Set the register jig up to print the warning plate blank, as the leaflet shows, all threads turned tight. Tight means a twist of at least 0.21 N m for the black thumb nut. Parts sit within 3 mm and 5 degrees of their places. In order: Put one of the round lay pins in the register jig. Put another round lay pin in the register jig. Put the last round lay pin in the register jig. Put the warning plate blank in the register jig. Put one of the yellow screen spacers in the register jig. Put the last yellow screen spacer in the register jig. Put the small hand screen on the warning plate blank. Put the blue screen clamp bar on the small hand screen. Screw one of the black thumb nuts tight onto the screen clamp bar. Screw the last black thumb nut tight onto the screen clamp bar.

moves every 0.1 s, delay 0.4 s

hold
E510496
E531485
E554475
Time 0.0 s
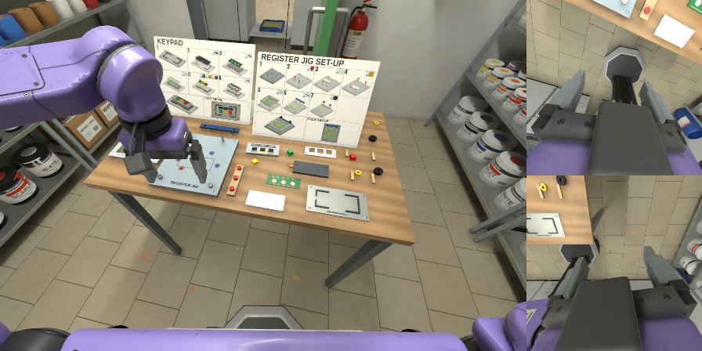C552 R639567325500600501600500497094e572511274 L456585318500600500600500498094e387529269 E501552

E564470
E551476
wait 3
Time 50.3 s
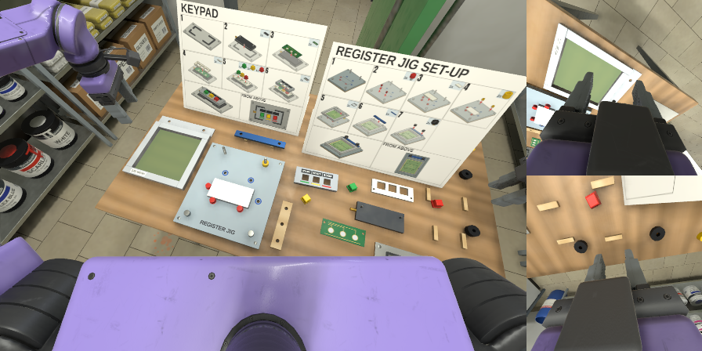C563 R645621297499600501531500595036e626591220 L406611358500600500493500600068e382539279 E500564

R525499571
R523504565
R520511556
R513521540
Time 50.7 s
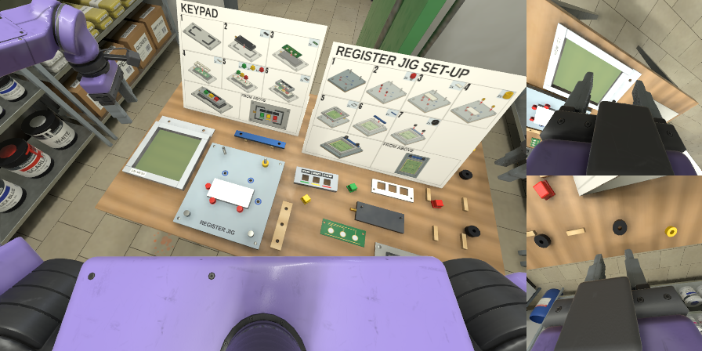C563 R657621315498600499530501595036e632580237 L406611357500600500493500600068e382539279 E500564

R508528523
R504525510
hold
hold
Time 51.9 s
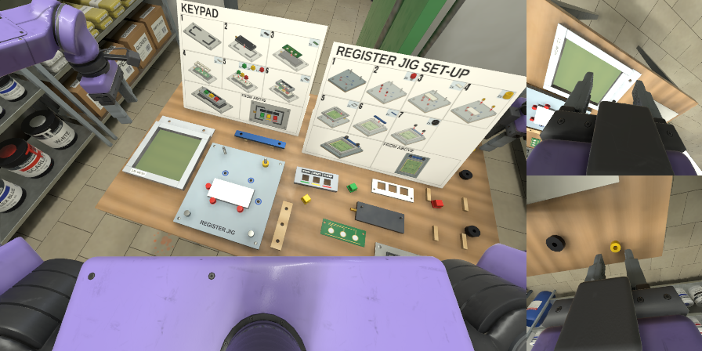C563 R666630341500600500531500595036e627560268 L406611357500600500493500600068e382539279 E500564

R499498500500527500500
R500498500500527500500
R500498500500527500500
R500498500500527500500
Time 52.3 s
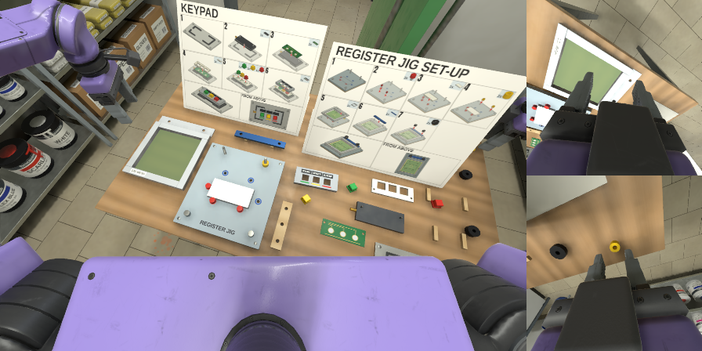C563 R666630341500600500549500587036e627559269 L406611358500600500493500600068e382539279 E500564

R499498500500527500500
R499498500500527500500
R499498500500527500500
R499499500500527500500
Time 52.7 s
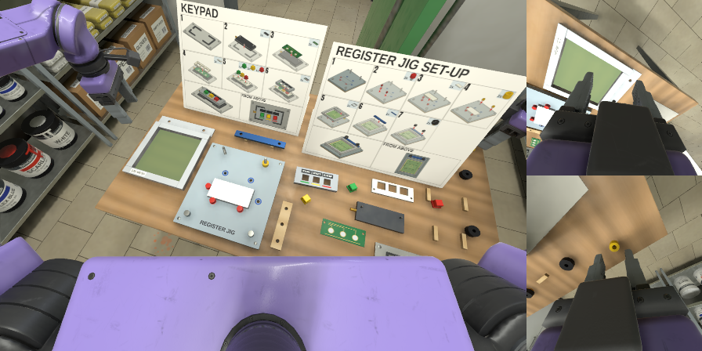C563 R666629341500600500572500569036e626558269 L406611358500600500493500600068e382539279 E500564

R500499500500527500500
R499499501500527500500
R500498501500527500500
R499499501500527500500e499499500
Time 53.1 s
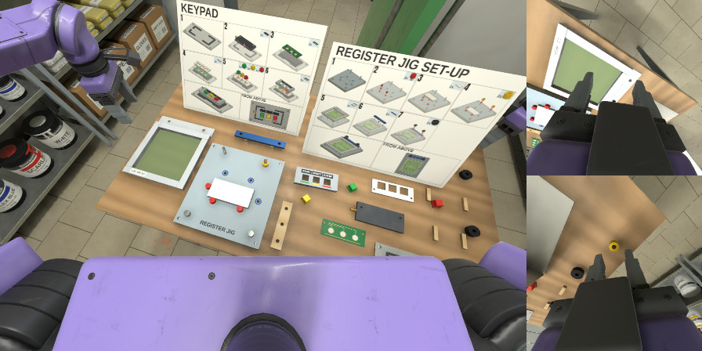C563 R666629341500600500589500546036e626557269 L406611358500600500493500600068e382539279 E500564

R500499500500527500500
R499500500500527500500
R500501500500526500500
R499503500500525499500
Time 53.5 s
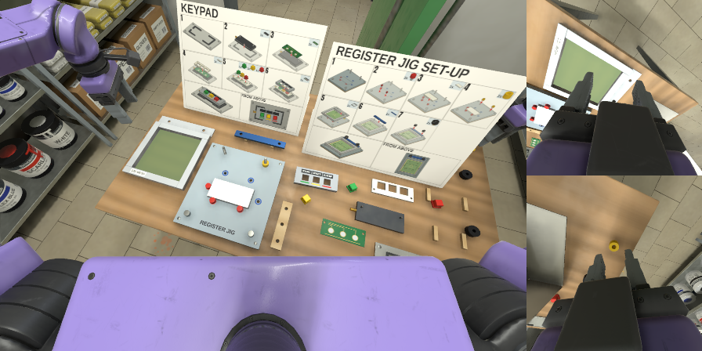C563 R666628342500600500598500518036e626556270 L406611358500600500493500600068e382539279 E500564

R499506500500521499500
R500506500500515500500
hold
hold
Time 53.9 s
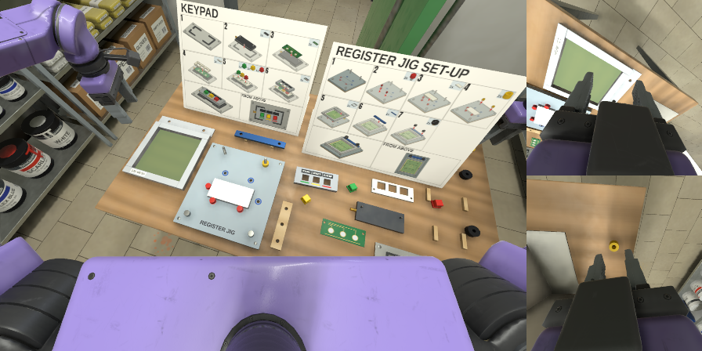C563 R666628342500600500599500489036e625556270 L406611358500600500493500600068e382539279 E500564

hold
hold
R498508500
R498516501
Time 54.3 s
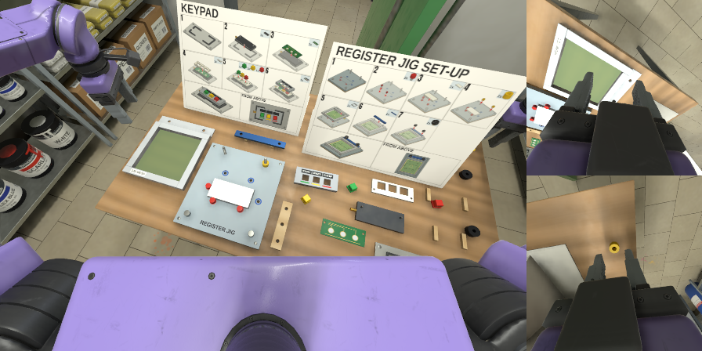C563 R666630342500600500595500470036e625555271 L406611357500600500493500600068e382539279 E500564

R497522501
R498523502
R499521501
R500519500
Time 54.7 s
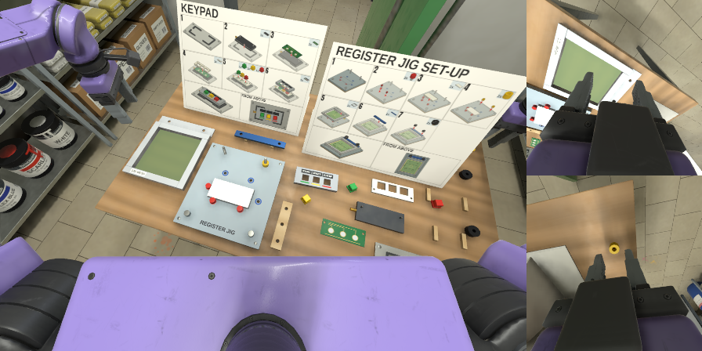C563 R665631342500600500595500469036e625556271 L406611358500600500493500600068e382539279 E500564

R500513500
hold
hold
hold
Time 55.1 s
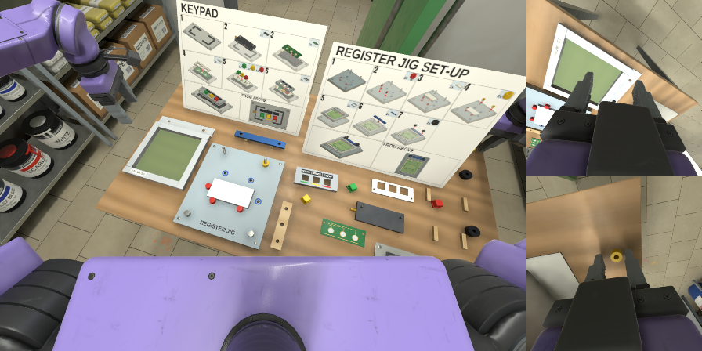C563 R665638342500600500595500469036e624558273 L406611357500600500493500600068e382539279 E500564

hold
R500500500500500500464
hold
hold
hold
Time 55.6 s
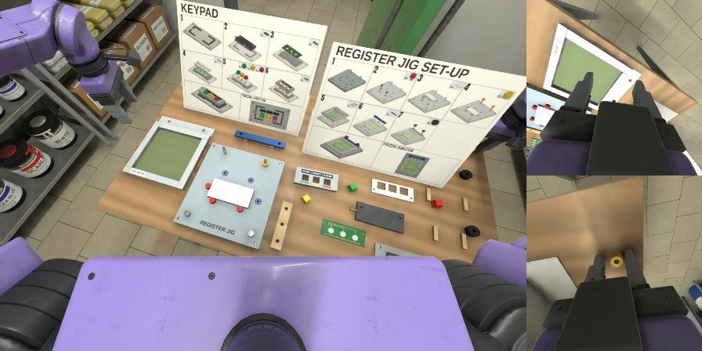C563 R665641342500600500595500469036e624559274 L406611358500600500493500600068e382539279 E500564

R500492500
R500478500
R500461499e504489487
R499449498
R497448487
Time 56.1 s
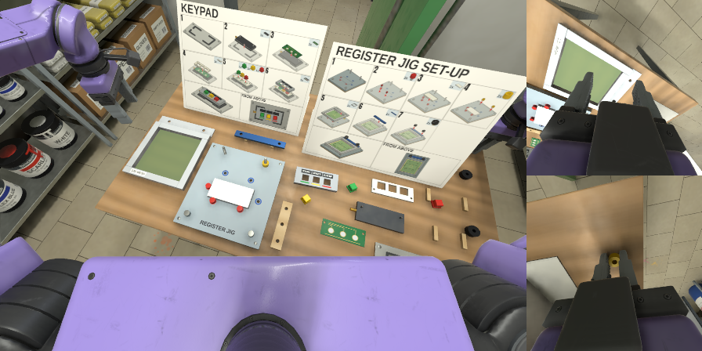C563 R665641342500600500595500469019e624559274 L406611358500600500493500600068e382539279 E500564

R491457469e519501449
R485472451e527536427
R480487441499499501500e524575422
R478495438500498500500e511597431
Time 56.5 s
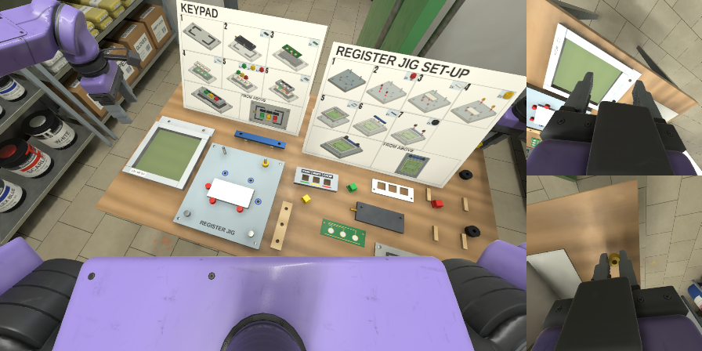C563 R665631342500600500595500469019e625556271 L406611357500600500493500600068e382539279 E500564

R478499435e497592439
R479499430
R476499426
R470498429498498499500e482531439
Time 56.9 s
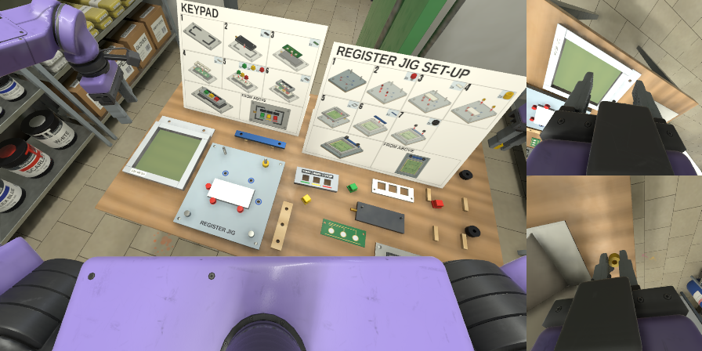C563 R661620330499600500595501469019e632563252 L406611358500600500493500600068e382539279 E500564

R457499442498493499500e484511442
R444499461498488500500e489497455
R432500483498485500500e495491474
R426500501498483501500e501490493
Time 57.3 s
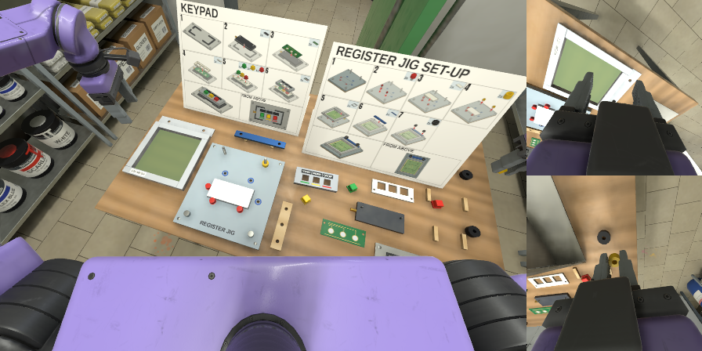C563 R653620310500600502596501471019e630590232 L406611357500600500493500600068e382539279 E500564

R423501512499482501500
R423501517499481501500
R422501518500480501500
R422501518500480501500
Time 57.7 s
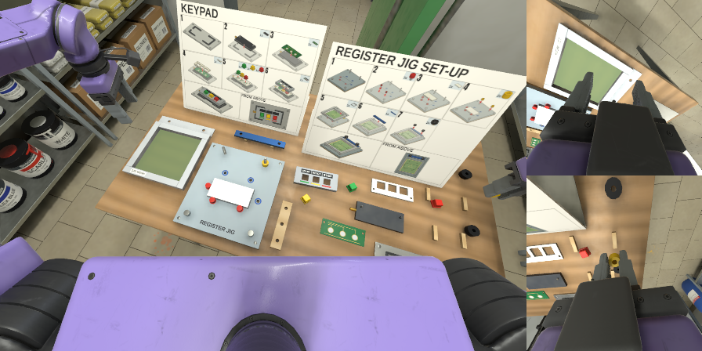C563 R638620297501600501598499481019e625593218 L406611358500600500493500600068e382539279 E500564

R421501518500480501500
R421500518500481501500
R422500518500481502500
R422500518500481502500
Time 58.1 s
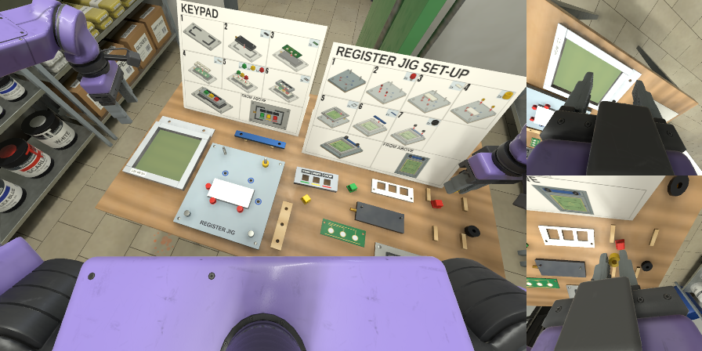C563 R615620301501600500600499500019e628588221 L406611358500600500493500600068e382539279 E500564

R423501518500480502500
R422501518500480501500e488436575
R422501518500480501500e476434577
R422500518500481501500e465438577
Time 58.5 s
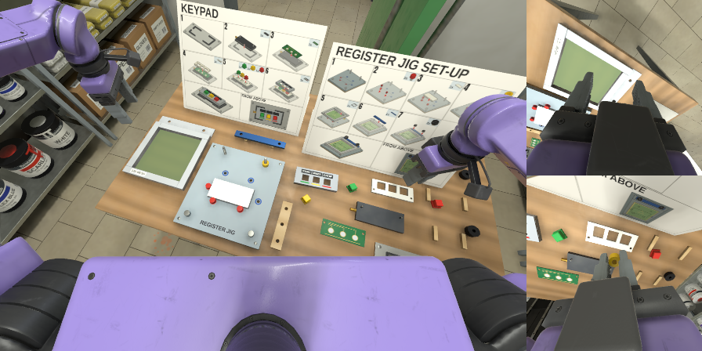C563 R591620307502600500598498520019e632579235 L406611358500600500493500600068e382539279 E500564

R422500518500481501500e456448574
R422501518500481502500e448461571
R421501518500480502500e444471566
R421501518500480502500e440480561
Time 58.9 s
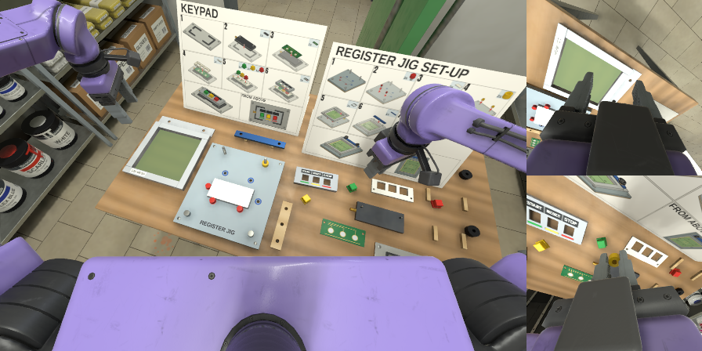C563 R568620313501600500592499540019e630560258 L406611358500600500493500600068e382539279 E500564

R420501517500480502500e436487556
R420501517500481502500e434493550
R420501517500481502500e432499544
R420501517500481502500e431504539
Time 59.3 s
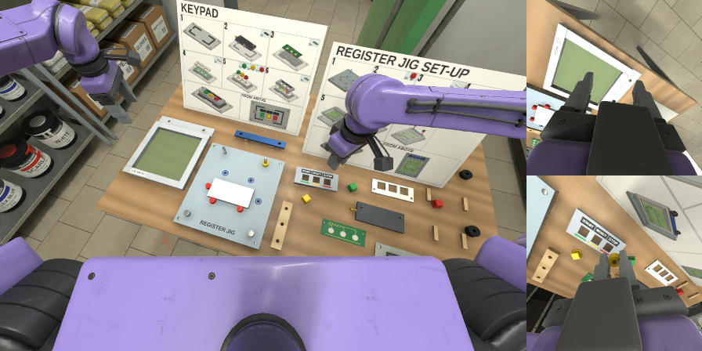C563 R545620319502600500582498558019e616545281 L406611358500600500493500600068e382539279 E500564

R421501517500481501500e431508533
R421500517500481501500e430511528
R421501517500481501500e429514522
R422501517500480501500e428518517
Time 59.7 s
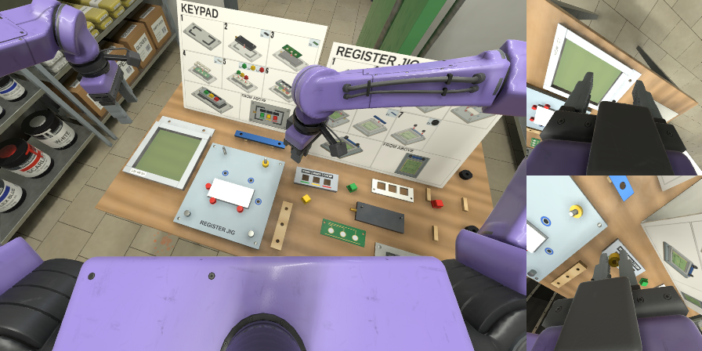C563 R521620325501600500568499573019e596541298 L406611358500600500493500600068e382539279 E500564

R422501517500480501500e428521511
R428504516500482501500e432523506
R444514511500487501500e446524503
R463521507500491501500
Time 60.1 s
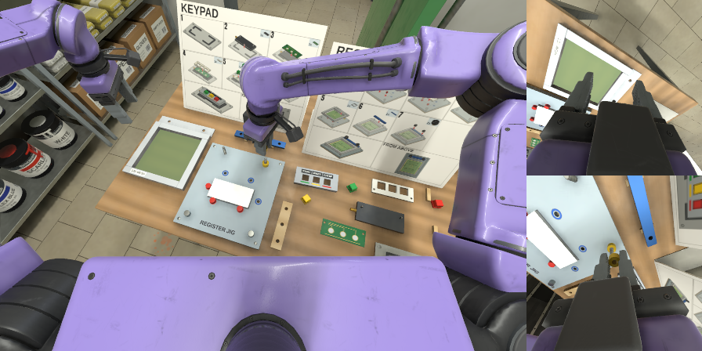C563 R497620331501600500552499585019e574543307 L406611357500600500493500600068e382539279 E500564

R482519503
hold
R498505500
R499502499500500501500
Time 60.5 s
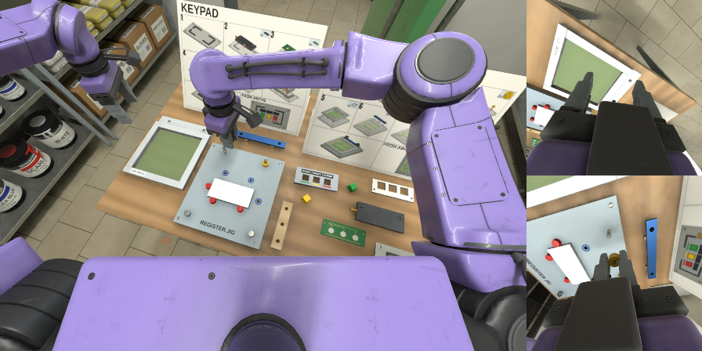C563 R475621337501600500535500594019e553550311 L406611357500600500493500600068e382539279 E500564

hold
hold
hold
R500504500
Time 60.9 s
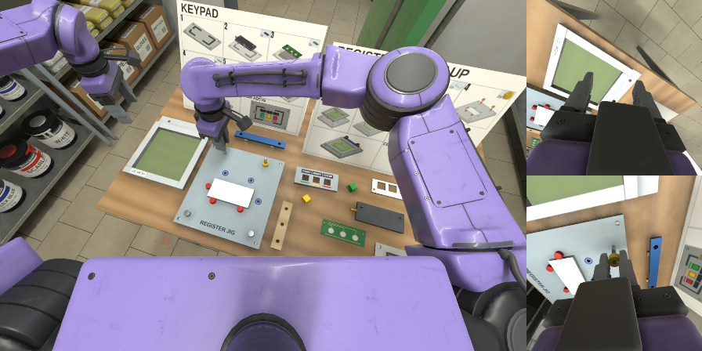C563 R471625338500600500531500595019e548554311 L406611357500600500493500600068e382539279 E500564

R500507500
R500510500
R500510500
hold
